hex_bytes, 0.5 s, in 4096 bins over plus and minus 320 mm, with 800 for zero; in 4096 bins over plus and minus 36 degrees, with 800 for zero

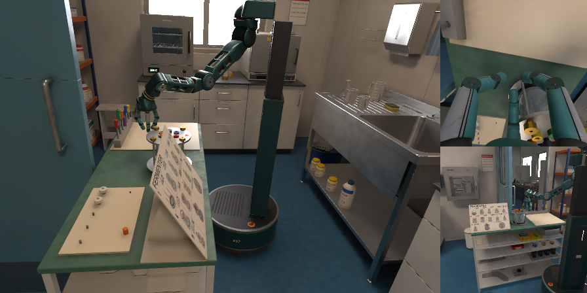R -327 516 1271, 0 100 0, 97 0 -23, 30, tips 0 -24 152, 20 12 152, -20 12 152. Base. Camera 655, 2 43 90, 100 -5 0

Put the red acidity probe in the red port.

805802924800800800CB9800800800800800800800800800800800800
